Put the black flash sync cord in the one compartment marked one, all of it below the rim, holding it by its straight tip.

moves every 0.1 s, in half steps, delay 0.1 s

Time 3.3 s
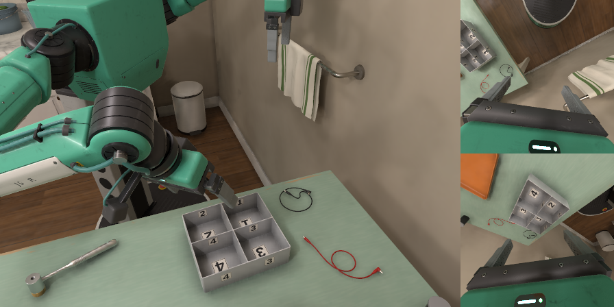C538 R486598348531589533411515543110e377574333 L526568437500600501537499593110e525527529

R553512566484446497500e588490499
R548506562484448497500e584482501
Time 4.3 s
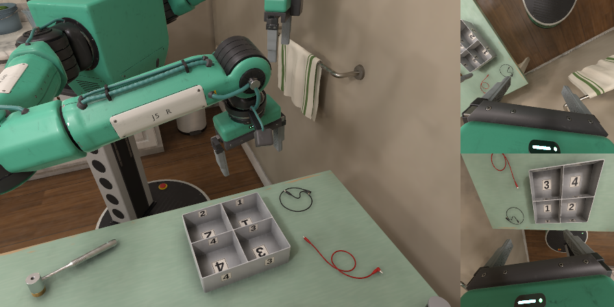C538 R507599372507598518411514456110e414560336 L526568437500600501537499593110e525526529

R511488516484474503500e535464515
R512484510484478501500e531464515
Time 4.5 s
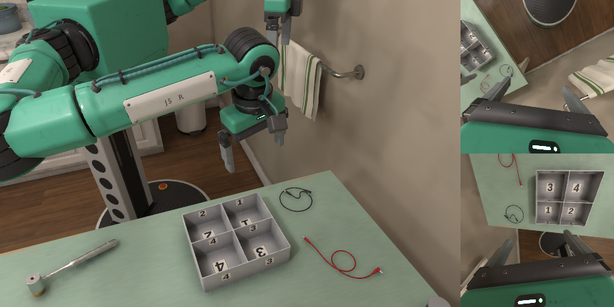C538 R509598374504599512416510446110e418555337 L526568437500600501537499593110e525526529

R508488508486480501500e529468515
R506488506488484502500e524472513
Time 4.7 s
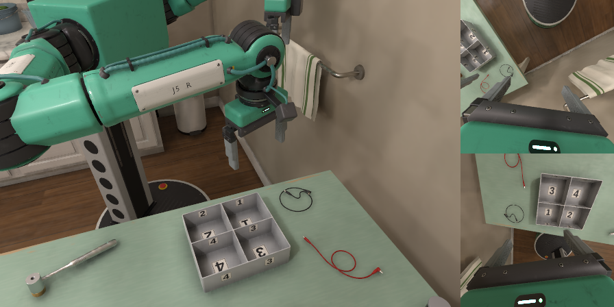C538 R510597375502600507421506439110e421551339 L526568437500600501537499593110e525526529

R504490506490488502500e518476511
R502492504492490502500e518480511
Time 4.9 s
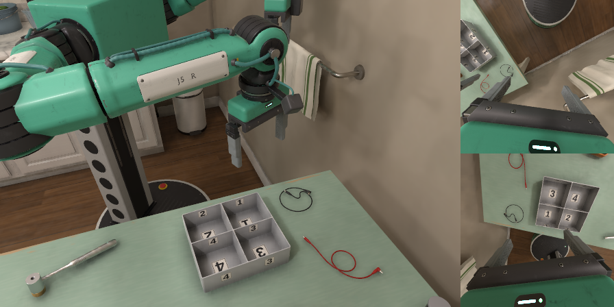C538 R511596375501600503424503435110e423548340 L526568437500600501537499593110e525526529

R502492504496492502500
R500494504498496502500
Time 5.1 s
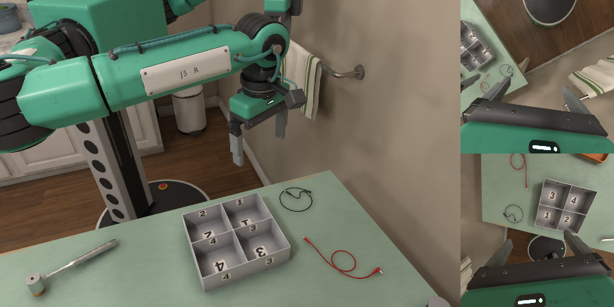C538 R511595375500600501426501432110e424546341 L526568437500600501537499593110e525526529

hold
R498498502
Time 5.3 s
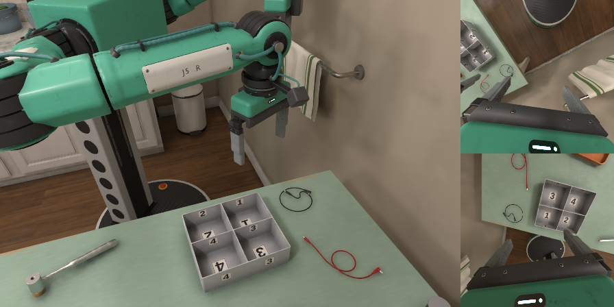C538 R511595376500600500427500432110e425545341 L526568437500600501537499593110e525526529

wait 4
R498496504
R498496506
hold
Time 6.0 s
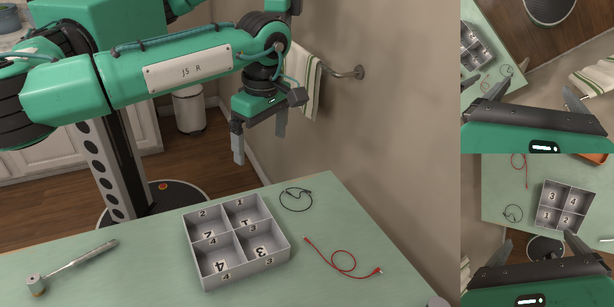C538 R511595376500600500427500432110e425545341 L526568437500600501537499593110e525526529

hold
hold
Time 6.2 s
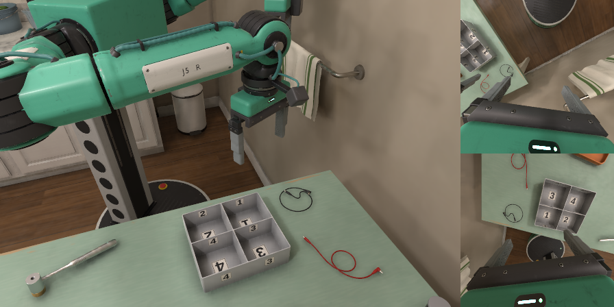C538 R511595376500600500427500432110e425545341 L526568437500600501537499593110e525526529

R502500506498510498460
R504504508498524498460
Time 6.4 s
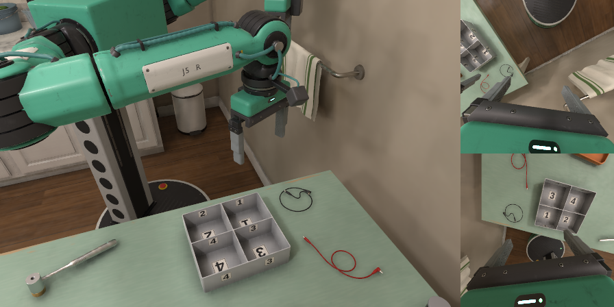C538 R511595376500600500427500432110e425545341 L526568437500600501537499593110e525526529

R510510512498546500460
R513516515500564500460e524498511
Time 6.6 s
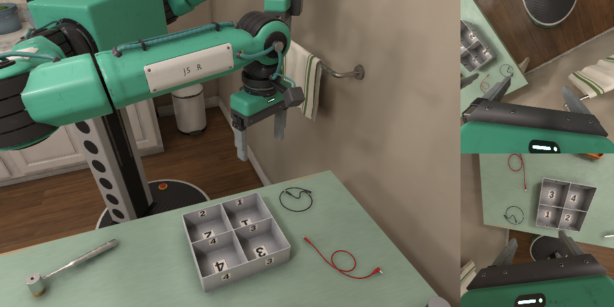C538 R512596377500600500419500441078e425545341 L526568437500600501537499593110e525526529

R517520517500574500460e524498511
R517520519500578500460e524500511
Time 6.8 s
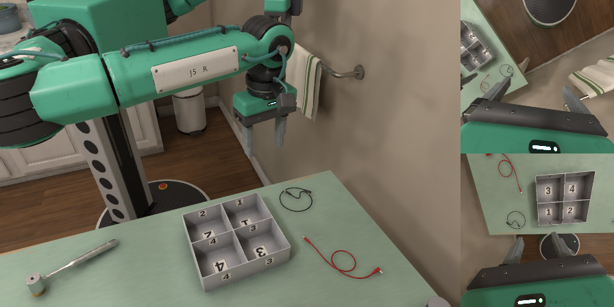C538 R513598378500600500407500463049e427545342 L526568437500600501537499593110e525526529

R517520519500580500476e528500513
R517520519500580498500
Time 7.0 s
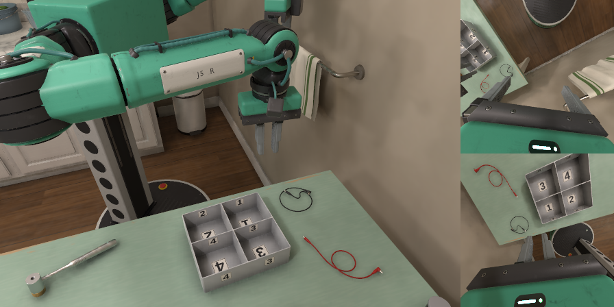C538 R515600380499600500400499490014e429545343 L526568437500600501537499593110e525526529

R517520519500580498500
R517522519500580500500
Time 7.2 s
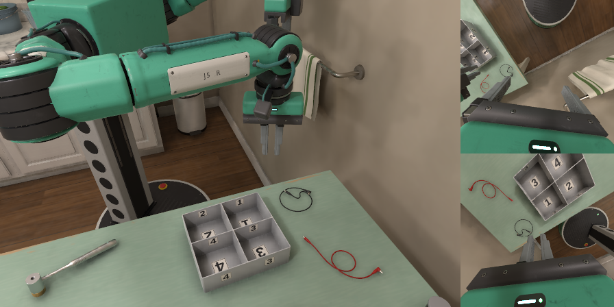C538 R517602381500600500402500519014e432545344 L526568437500600501537499593110e525526529

R517522519500582500500e529502515
R517524519500582500500e527500515
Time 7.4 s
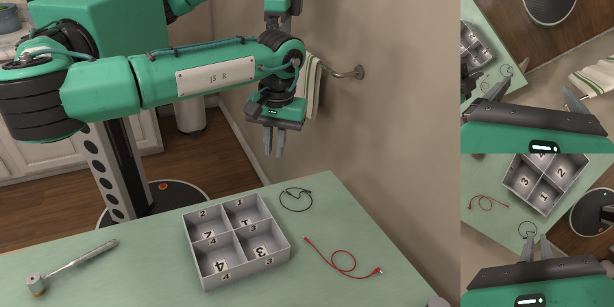C538 R519605383500600500411500546014e434546345 L526568437500600501537499593110e525526529

R517522519500580500500e527502515
R517526521500580500500e527508515
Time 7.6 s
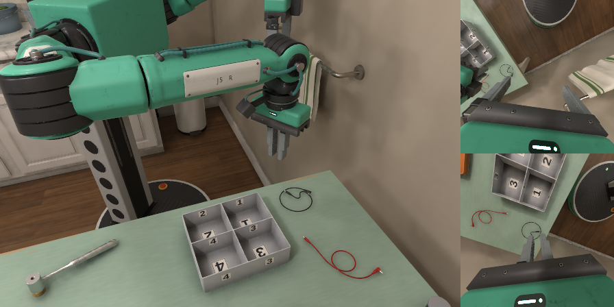C538 R521608385499600500429500570014e436545346 L526568437500600501537499593110e525526529

R517528519500580500500e527510515
R517530519500580500500e527510515
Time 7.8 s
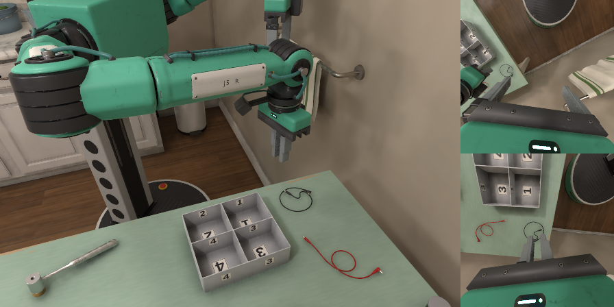C538 R523611386499600500452499588014e439546348 L526568437500600501537499593110e525526529

R515532517498580500500e525508515
R515538517498580498500e527516515
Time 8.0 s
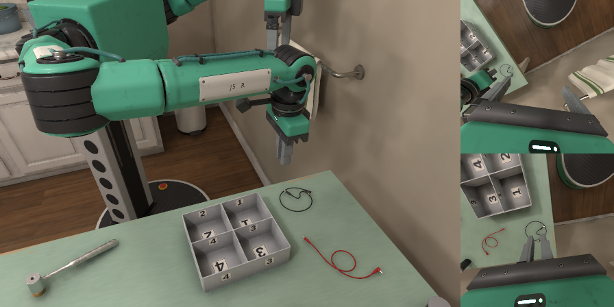C538 R525614388499600500479499598014e441546349 L526568437500600501537499593110e525526529

R515542517500580498500e524520513
R513548515500580498500e524520513
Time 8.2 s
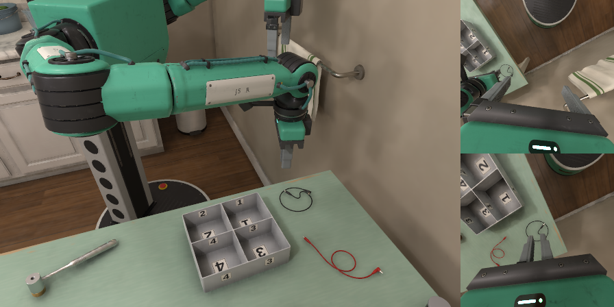C538 R527619390499600500507500600014e444548350 L526568437500600501537499593110e525526529

R513556515500578500500e525522515
R511562514500574500500e525528515
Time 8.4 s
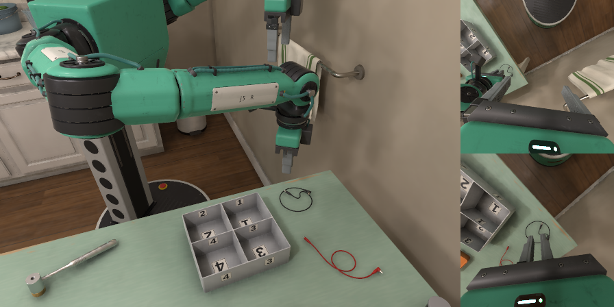C538 R529624391499600500536500593014e446549352 L526568437500600501537499593110e525526529

R508566510500562498500e520532511
R504562506500546498500e516530509
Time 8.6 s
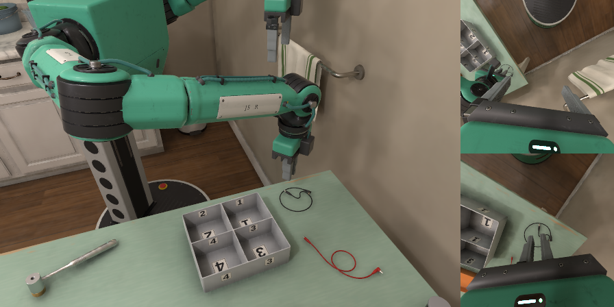C538 R530631392499600500559500581014e448552353 L526568437500600501537499593110e525526529

R502546502500530498500
R498528504500516500500
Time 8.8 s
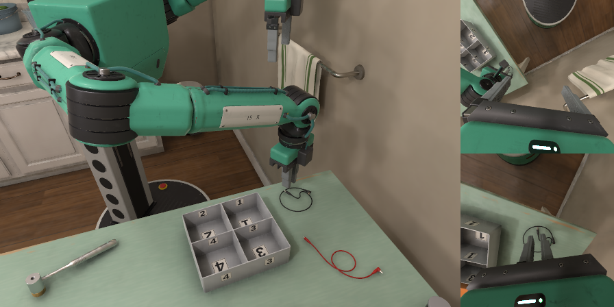C538 R530638392499600500570500572014e450555354 L526568437500600501537499593110e525526529

R498510504500506500500
hold
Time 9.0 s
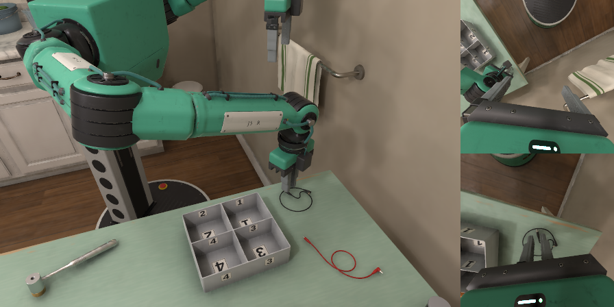C538 R530640392499600501573500568014e450556354 L526568437500600501537499593110e525526529

hold
R498500502
R500504502
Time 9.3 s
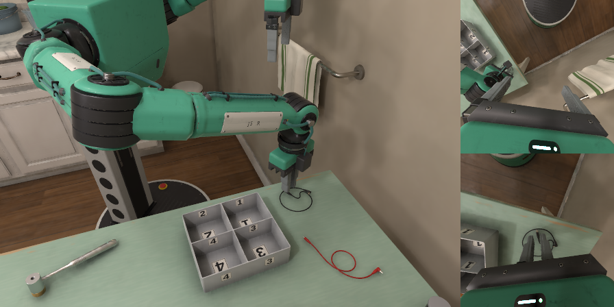C538 R530640393499600501573500568014e450557354 L526568437500600501537499593110e525526529

R500508502
R502508502498500498500
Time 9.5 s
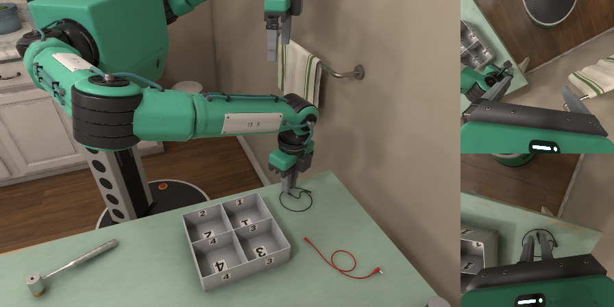C538 R530641392499600501573500568014e450557354 L526568437500600501537499593110e525526529

R500510502
R498510502
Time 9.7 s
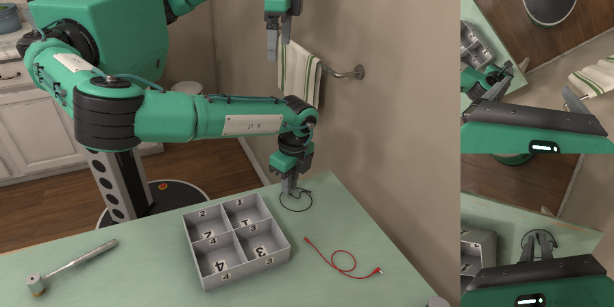C538 R531642392500600500573500568014e451558354 L526568437500600501537499593110e525526529

R498510502
R498508502
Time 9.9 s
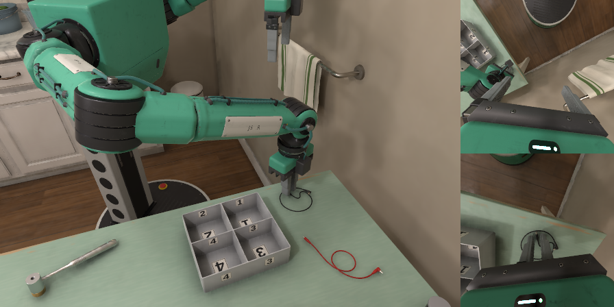C538 R531644392500600500573500568014e451558354 L526568437500600501537499593110e525526529

R498510502
R498510502
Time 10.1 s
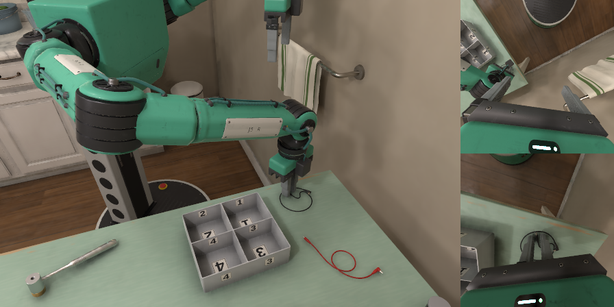C538 R531645393500600500573500568014e451559354 L526568437500600501537499593110e525526529

R500510502
R498498502
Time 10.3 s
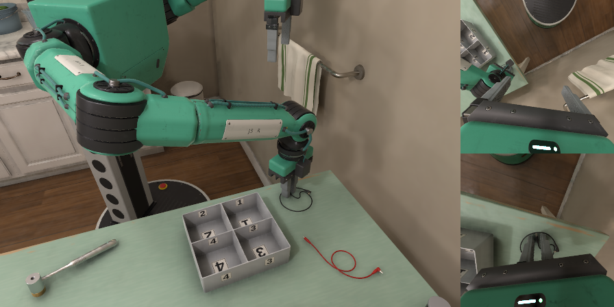C538 R531645393500600500573500568014e451559354 L526568437500600501537499593110e525526529

hold
hold
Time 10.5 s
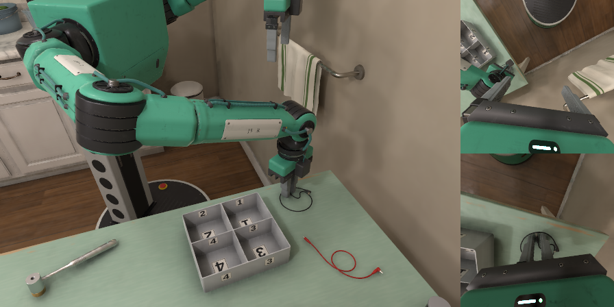C538 R530645393500600500573500568014e451560354 L526568437500600501537499593110e525526529

hold
hold
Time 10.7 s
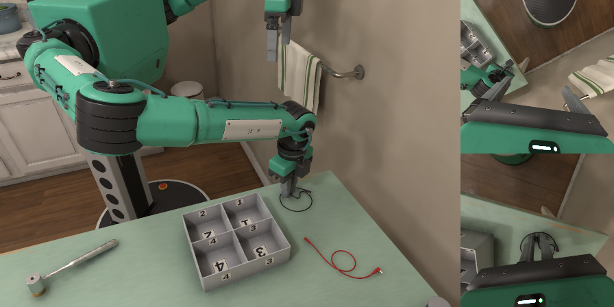C538 R531645393500600500573500568014e451560354 L526568437500600501537499593110e525526529

hold
R500498502500500500486
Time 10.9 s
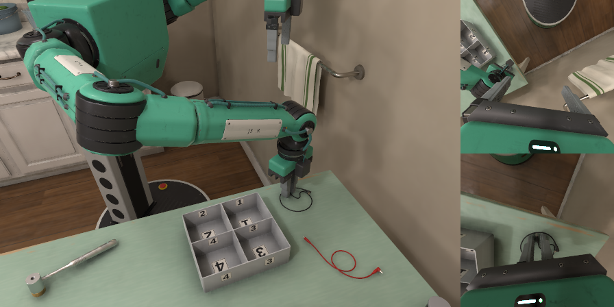C538 R530645393500600500573500568014e451560354 L526568437500600501537499593110e525526529

hold
hold
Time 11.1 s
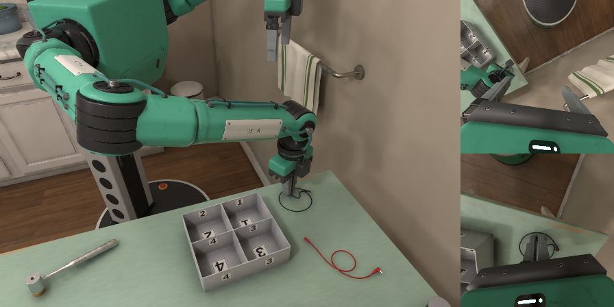C538 R531645393500600500573500568005e451560354 L526568437500600501537499593110e525526529

hold
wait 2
R500492500500498500500
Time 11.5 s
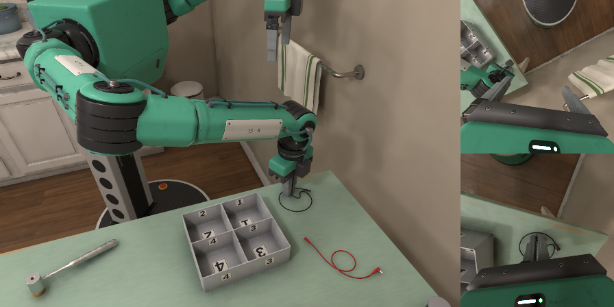C538 R531645393500600500573500568005e451560354 L526568437500600501537499593110e525526529

R502484500500496500500
R504468500500492500500
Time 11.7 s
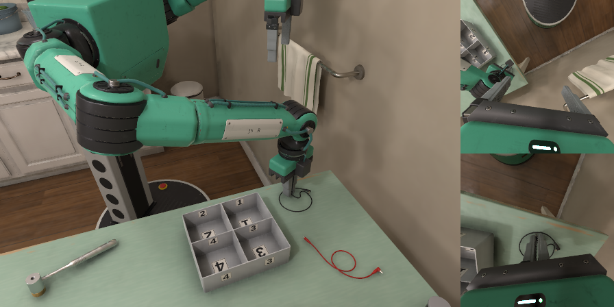C538 R531644392500600500573500569005e451559354 L526568437500600501537499593110e525526529

R506454500498488500500
R508438500498484500500
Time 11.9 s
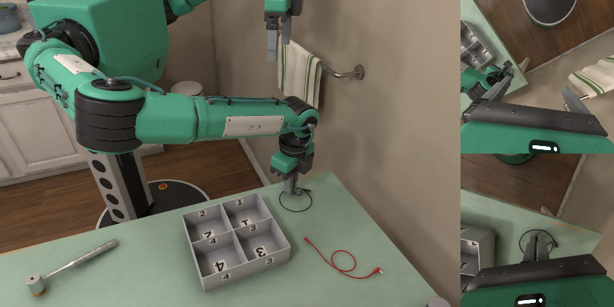C538 R531641392500600500570500571005e451558354 L526568437500600501537499593110e525526529

R506424502500482502500e504470506
R506410500500480500500e502460506
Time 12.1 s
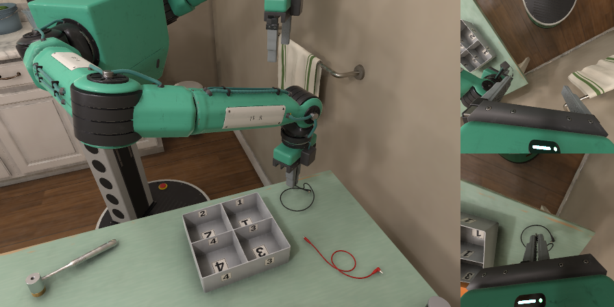C538 R532635392500600500566500575005e451556354 L526568437500600501537499593110e525526529

R504398500500482500500e500456506
R502394502500486500500e498458506
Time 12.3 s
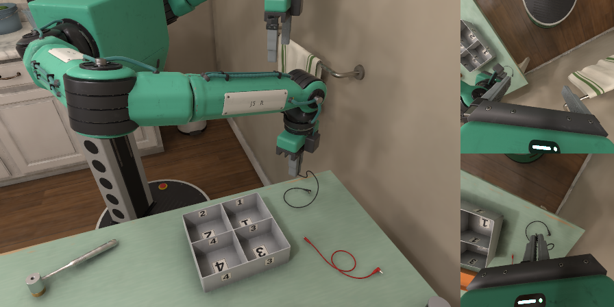C538 R533625392500600500560500580005e450552355 L526568437500600501537499593110e525526529

R502390502500488500500e498456508
R500392502500492500500e500456510
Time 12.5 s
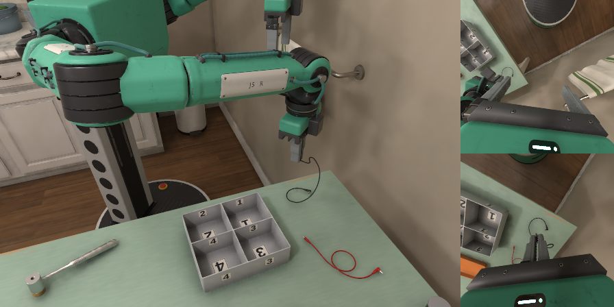C538 R534614392500600500556500583005e449547355 L526568437500600501537499593110e525526529

R500390502500494502500e498456512
R498392504e503458516
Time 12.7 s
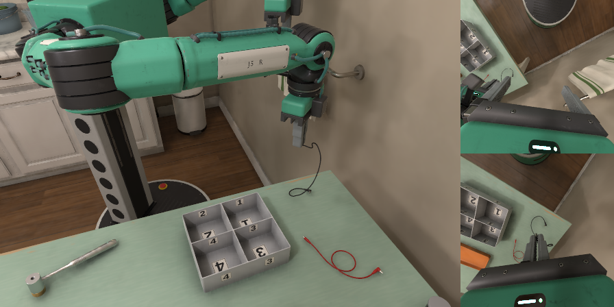C538 R534602392500600500554500584005e448542355 L526568437500600501537499593110e525526529

R498390502e501458516
R494390500e495458514
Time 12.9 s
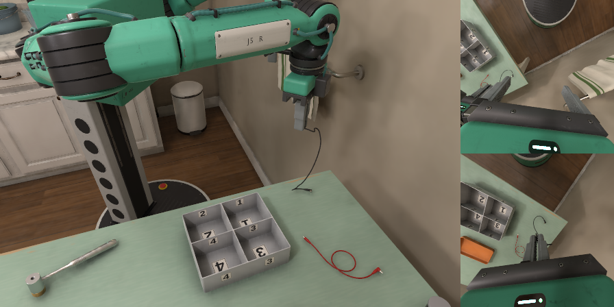C538 R534591392500600500553500585005e448537356 L526568437500600501537499593110e525526529

R488390498e493456514
R480396495e488460510
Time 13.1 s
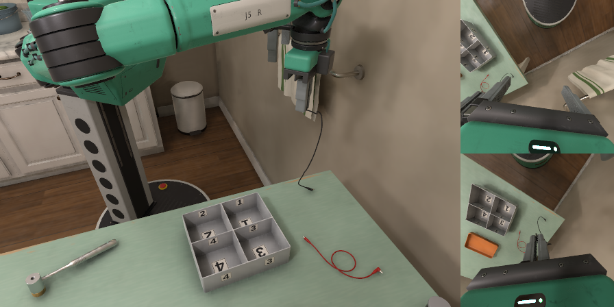C538 R533580391500600500553500585005e447532358 L526568437500600501537499593110e525526529

R472400489e484462505
R463414483e474470497
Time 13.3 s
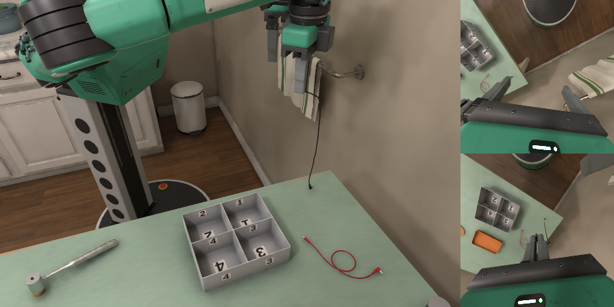C538 R531569391500600500553500585005e445527358 L526568437500600501537499593110e525526529

R453430478e466478489
R443448474e457486478
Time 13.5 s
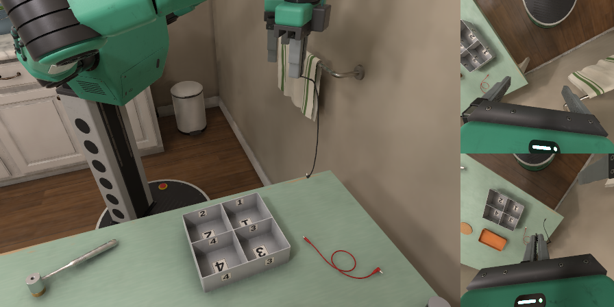C538 R527561388500600500553500585005e442524358 L526568437500600501537499593110e525526529

R435466471
R425482465
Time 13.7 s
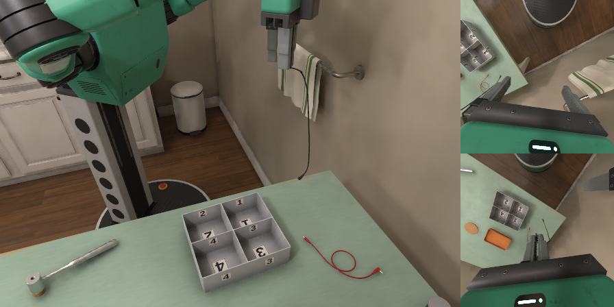C538 R521556385500600500553500585005e437522356 L526568437500600501537499593110e525526529

R421492463
R425498465
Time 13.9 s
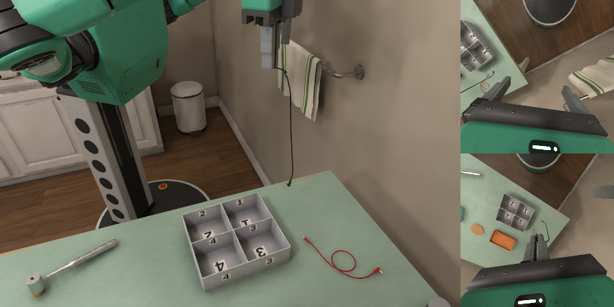C538 R513555381500600500553500585005e430522351 L526568437500600501537499593110e525526529

R431498469
R441498474e449508478
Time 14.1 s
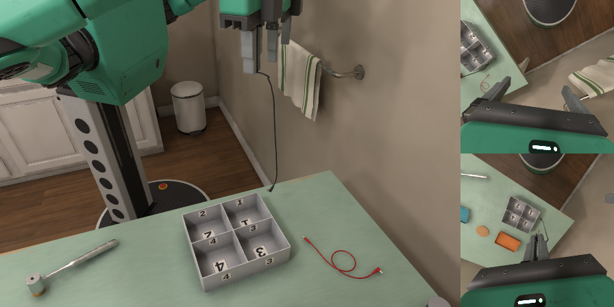C538 R506555378500600500553500585005e423524347 L526568437500600501537499593110e525526529

R449498478
R459496484
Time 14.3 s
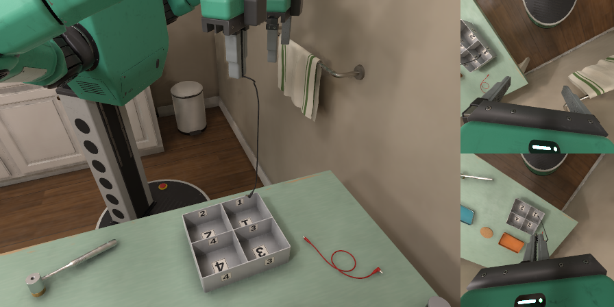C538 R500555374500600500553500585005e417525345 L526568437500600501537499593110e525526529

R468498489
R478498493
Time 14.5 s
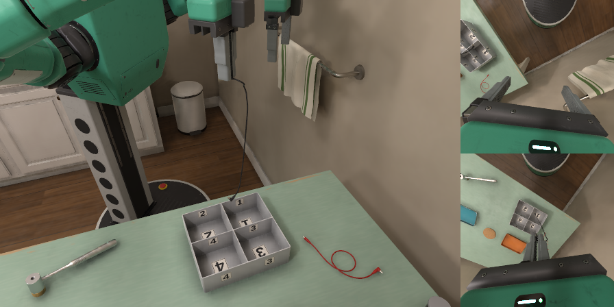C538 R496555373500600500553500585005e413526343 L526568437500600501537499593110e525526529

R486498495
hold
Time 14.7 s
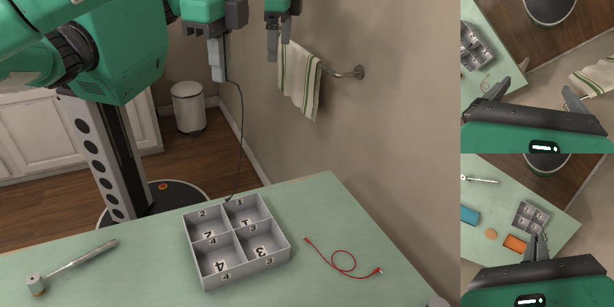C538 R494555372500600500553500585005e411527342 L526568437500600501537499593110e525526529

hold
hold
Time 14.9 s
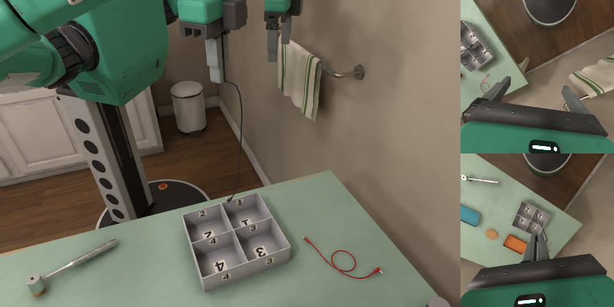C538 R494555371499600500553500585005e410527342 L526568437500600501537499593110e525526529

hold
R498498504
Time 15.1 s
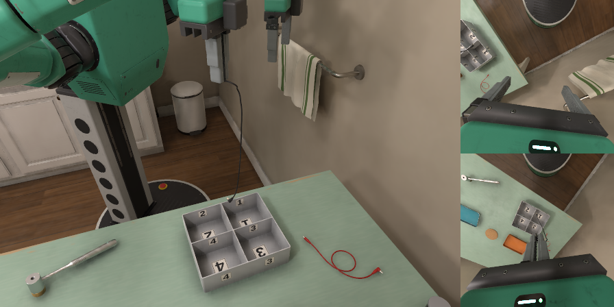C538 R494555371499600500553500585005e410527342 L526568437500600501537499593110e525526529

hold
hold
